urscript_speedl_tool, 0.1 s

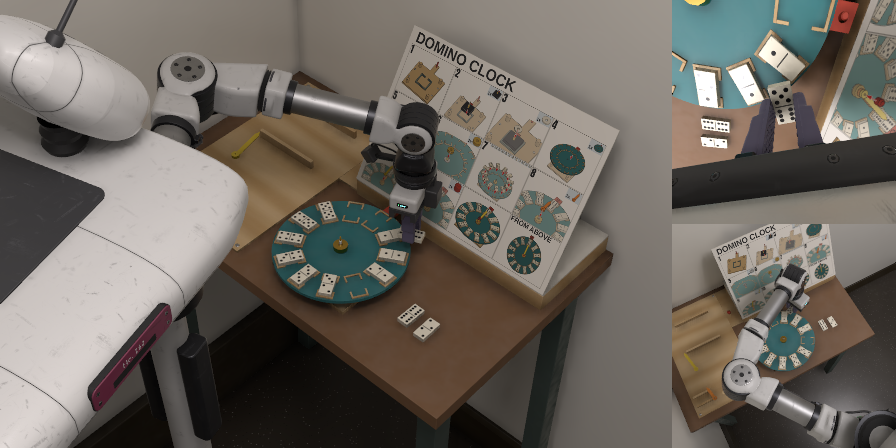R 107 1353 1347, 0 100 0, 37 0 93, 21. Base. Camera 1422, -1 70 71, 100 2 0

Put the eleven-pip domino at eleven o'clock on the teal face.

speedl(in_tool([0.172, 0.008, 0.001, 0.00, 0.01, 1.87]), a=5)
rq_move(255)
set_base([0.000, 0.000, 0.00])
